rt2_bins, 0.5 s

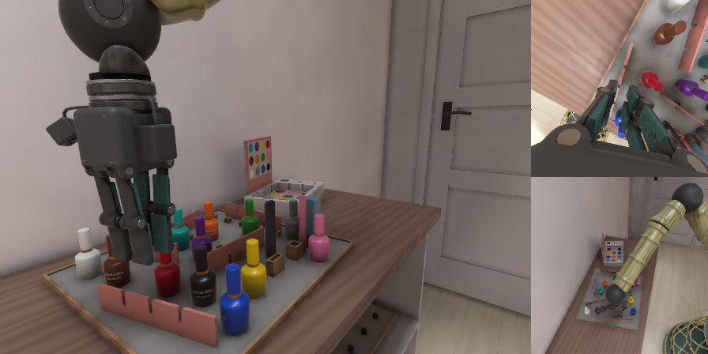R 698 -98 121, 0 0 -100, 6 -100 0, 18. Camera 433 110 256, 44 -87 -21, -90 -44 -3

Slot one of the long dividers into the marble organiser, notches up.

0 127 128 114 128 128 128 213
